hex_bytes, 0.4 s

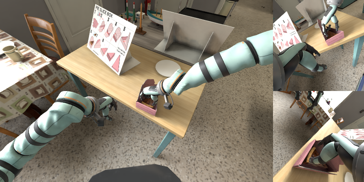R 61 488 313, -2 100 -2, -87 0 50, 30, tips 12 10 104, 13 69 106, 5 36 62. L -91 453 231, 22 97 -10, -30 -3 -95, 22, tips 13 -15 105, 13 -63 105, 5 -37 62. Base. Head -6 45. Camera 557, 1 79 61, 100 -1 0

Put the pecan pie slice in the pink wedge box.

80C8097FA8028458009F1800800800800800800800800800800800800800800800B9F800800800800800800800800800800800800800800
